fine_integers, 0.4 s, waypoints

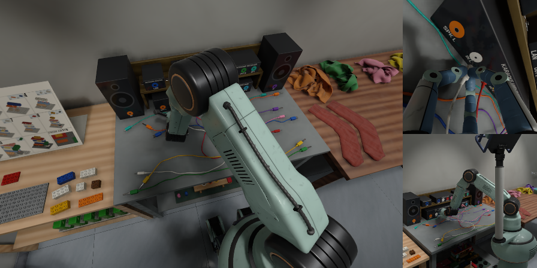R 611 175 50, 86 -9 -51, 17 -88 44, 5, tips 0 -13 146, 4 2 145, -11 8 146. Base. Head -15 58. Camera 40 192 714, 51 -14 -85, -26 -97 0
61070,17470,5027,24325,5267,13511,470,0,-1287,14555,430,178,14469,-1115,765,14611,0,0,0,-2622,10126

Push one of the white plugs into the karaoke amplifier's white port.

61311,17377,4971,24498,5232,13337,0,-50,-719,14299,451,131,14437,-616,65,14211,16,0,-2,-2598,10110
